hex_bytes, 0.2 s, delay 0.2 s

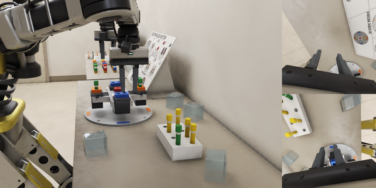R -37 220 830, 0 100 1, -98 0 -20, 26. L -151 196 1289, 0 100 0, 91 0 -40, 46. Base. Camera 367, 0 28 96, 100 0 0

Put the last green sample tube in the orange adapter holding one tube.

A696AD844800800800C44800800800800800800956800800800
